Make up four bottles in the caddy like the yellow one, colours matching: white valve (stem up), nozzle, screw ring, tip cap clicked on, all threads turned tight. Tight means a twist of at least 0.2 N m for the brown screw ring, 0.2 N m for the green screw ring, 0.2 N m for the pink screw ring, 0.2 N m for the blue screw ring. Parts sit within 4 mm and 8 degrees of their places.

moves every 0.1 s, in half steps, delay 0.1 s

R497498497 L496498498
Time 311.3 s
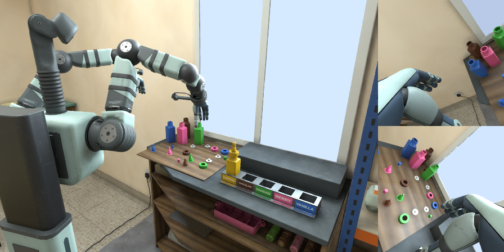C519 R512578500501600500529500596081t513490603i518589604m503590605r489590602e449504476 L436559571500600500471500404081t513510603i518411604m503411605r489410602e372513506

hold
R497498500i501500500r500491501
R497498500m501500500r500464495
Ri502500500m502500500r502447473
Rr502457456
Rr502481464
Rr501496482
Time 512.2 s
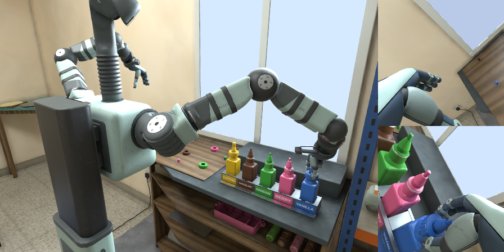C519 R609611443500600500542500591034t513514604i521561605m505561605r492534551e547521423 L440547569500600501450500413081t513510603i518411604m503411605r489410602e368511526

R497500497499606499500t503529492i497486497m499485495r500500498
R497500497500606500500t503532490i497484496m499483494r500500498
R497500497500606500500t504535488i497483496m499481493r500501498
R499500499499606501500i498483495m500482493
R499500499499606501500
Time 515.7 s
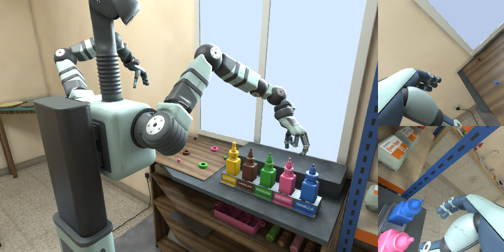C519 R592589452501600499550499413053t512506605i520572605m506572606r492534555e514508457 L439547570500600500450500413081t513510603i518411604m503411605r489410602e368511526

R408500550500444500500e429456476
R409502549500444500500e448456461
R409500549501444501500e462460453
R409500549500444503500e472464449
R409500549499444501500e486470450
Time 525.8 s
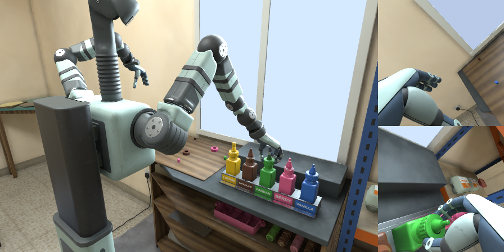C519 R578608467501600500592499462035t511514604i520562605m505561605r492536547e519506451 L439547570500600500450500413081t513510603i518411604m503411605r489410602e368511526

R497502497500616500500t504518497
R496502498500616503500
R497502500500616503500
R497502500501616501500
R497502500501616501500
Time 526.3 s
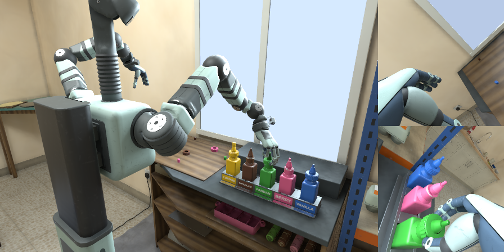C519 R578609467501600499521499402035t512514604i520562605m505561605r492536547e524519460 L439547570500600500450500413081t513510603i518411604m503411605r489410602e368511526

R497502500501616501500
R499502501501614501500
R499502501501614501500e547562481
R500502500501614501500e557524450
R500502497501604501500e558508439
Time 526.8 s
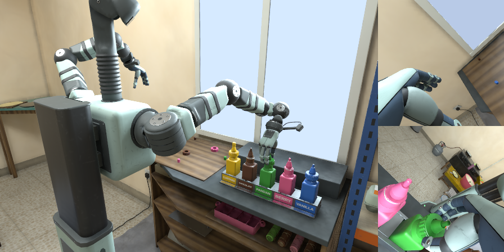C519 R578609467501600499417500444035t513514604i520562605m505561605r492536547e537540460 L439547570500600500450500413081t513510603i518411604m503411605r489410602e368511526

R502502496501586501500e547504442
R500500497501558501500e531500457
R499500499501526501500
hold
hold
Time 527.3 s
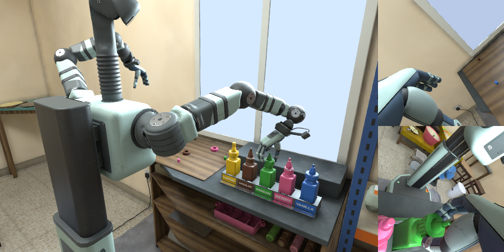C519 R578609467500600499401500486035t513514604i520562605m505561605r492536547e544539451 L440547570500600500450500413081t513510603i518411604m503411605r489410602e368511526

hold
Rt501518496
R499500499500500500500t500509499i499495499m500496499
R499500499500502500500t501500500i500499500m500499500
R499500499500504500500t500499500i500501500m500501500
hold
R497500497500486500500t501500500i500501500m500501500
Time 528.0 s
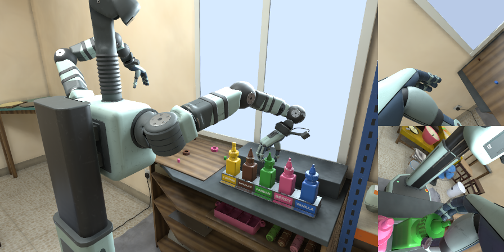C519 R578609467500600499401500488038t513512605i520564605m505562606r492536547e544540451 L439547570500600500450500413081t513510603i518411604m503411605r489410602e368511526

R497498497500458500500t500499500i500501500m500501500
R497498497501428499500t500495500i500505500m500505500
R497498497501404499500t499494500i500508500m500508500r500499504
R499498496500390500500t499497500i500505500
R499496496499386499500r500499504
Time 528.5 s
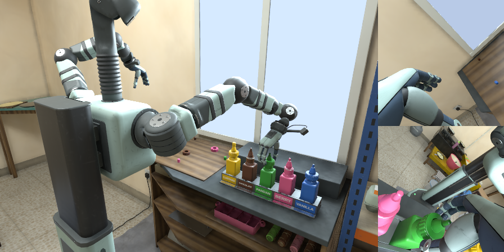C519 R578609467500600500418500442047t513508605i520569605m506567606r492536547e538535457 L440547570500600500450500413081t513510603i518411604m503411605r489410602e368511526

R499498496501386499500r500499505
R500498494501386499500
R503498494500386500500r500499504
R503498497499386499500
R503500497500386497500
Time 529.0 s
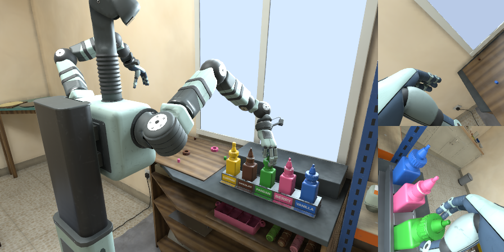C519 R578609467500600499523499403051t513507605i520571605m506571606r492534555e516518465 L439547570500600500450500413081t513510603i518411604m503411605r489410602e368511526

R503500497501386499500
R503500497500384500500e471452472
R501500499500384500500
R501500499501386501500
R501498499503388500500
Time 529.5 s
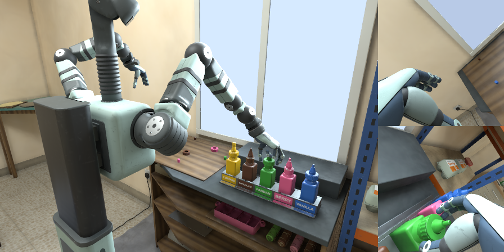C519 R578609467500600499597500474051t513507605i520571605m506571606r492534556e510505457 L439547570500600500450500413081t513510603i518411604m503411605r489410602e368511526

R503498500501390499500
R503500500501392499500
R501500499500394500500
R501500499500392500500
R500500500500390500500
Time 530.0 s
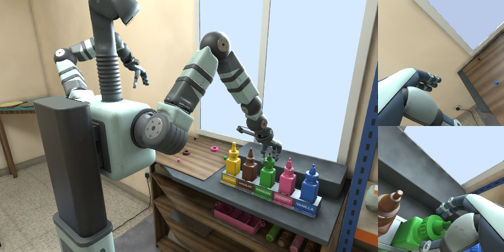C519 R578609467500600499575500567051t513507605i520571605m506571606r492534556e527502434 L439547570500600500450500413081t513510603i518411604m503411605r489410602e368511526

R500500500501386499500
R497500500501384499500
R497500500500382500500
R496498498500386500500
R496498498500404500500
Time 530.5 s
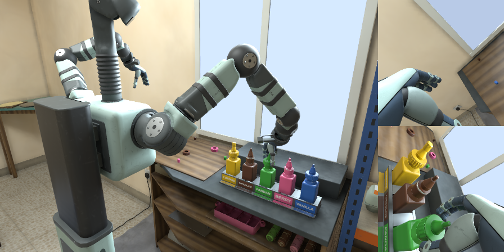C519 R579609468501600499489501599051t513507605i520571605m506571606r492534556e540512426 L440547570500600500450500413081t513510603i518411604m503411605r489410602e368511526

R496500498500428500500
R497498497500462500500
R497498497
R496498498
hold
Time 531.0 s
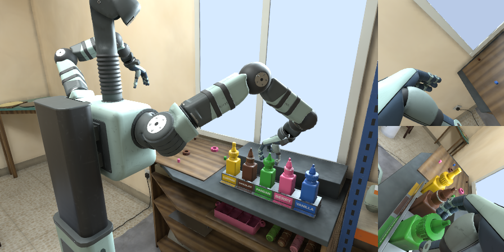C519 R578609468501600500439500579051t513507605i520571605m506571606r492534556e547522426 L440547570500600500450500413081t513510603i518411604m503411605r489410602e368511526

Rt500502500i500498500m500498500
Rt500505500i500495500m500495500
Ri500495500m500495500
Rt500505500i500495500m500494500
Rt500504500i500495500m500494500
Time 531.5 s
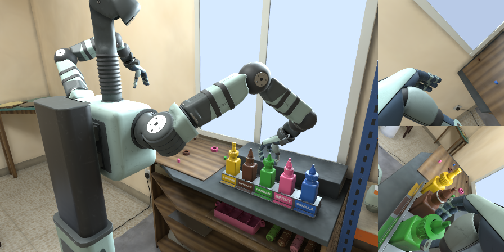C519 R578609468500600500440500580042t513511605i520566605m505566606r492534556e547522426 L440547570500600500450500413081t513510603i518411604m503411605r489410602e368511526

Rt500504500i500495500m500494500
Rt500499500i499500500m500494500
Rt500506499i499498500m500497499
Rt501515498i499495499m500495498r500500498
Rt501521496i499491499m500493497
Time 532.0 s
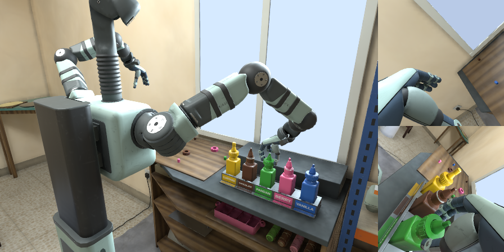C519 R578609468500600500440500580037t513512605i520563605m505561606r492534556e547522426 L440547570500600500450500413081t513510603i518411604m503411605r489410602e368511526

R499498499500506500500t501516498i500493499m500494498r500500497
R499500499501530501500t501516497i500491498m499491497
R497502500501560501500t501516497i499491498r500500498
R497502500500588500500t502517496r500500498
R499500499499606501500t503519496r500500498
